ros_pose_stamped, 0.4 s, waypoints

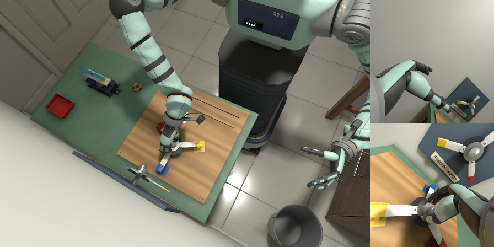R 569 -120 53, 0 0 -100, 99 -15 0, 29, tips 13 18 105, 20 60 105, 5 59 105. L 474 284 177, 48 -87 11, -86 -49 -12, 81, tips 13 10 103, 18 -89 104, 3 -89 105. Base. Camera 722 124 867, -27 -27 -92, -48 87 -11
right_pose: {position: {x: 0.5690, y: -0.1204, z: 0.0534}, orientation: {x: -0.757, y: -0.654, z: 0.002, w: 0.000}}
right_gripper: {position: 0.0295}
right_thumb: {thumb_x: 0.0132, thumb_y: 0.0177, thumb_z: 0.1047}
right_index: {index_x: 0.0197, index_y: 0.0602, index_z: 0.1052}
right_middle: {middle_x: 0.0053, middle_y: 0.0594, middle_z: 0.1052}
left_pose: {position: {x: 0.4740, y: 0.2836, z: 0.1775}, orientation: {x: 0.551, y: -0.373, z: 0.665, w: 0.340}}
left_gripper: {position: 0.0806}
left_thumb: {thumb_x: 0.0127, thumb_y: 0.0103, thumb_z: 0.1033}
left_index: {index_x: 0.0178, index_y: -0.0890, index_z: 0.1043}
left_middle: {middle_x: 0.0034, middle_y: -0.0895, middle_z: 0.1053}
base: {forward: 0.0000, left: 0.0000, turn_left: 0.000}

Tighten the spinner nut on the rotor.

right_pose: {position: {x: 0.5676, y: -0.1215, z: 0.0526}, orientation: {x: -0.469, y: -0.883, z: 0.000, w: 0.002}}
right_gripper: {position: 0.0284}
right_thumb: {thumb_x: 0.0131, thumb_y: 0.0193, thumb_z: 0.1047}
right_index: {index_x: 0.0196, index_y: 0.0597, index_z: 0.1052}
right_middle: {middle_x: 0.0053, middle_y: 0.0593, middle_z: 0.1052}
left_pose: {position: {x: 0.4736, y: 0.2836, z: 0.1776}, orientation: {x: 0.551, y: -0.373, z: 0.665, w: 0.340}}
base: {forward: 0.0001, left: 0.0002, turn_left: 0.000}
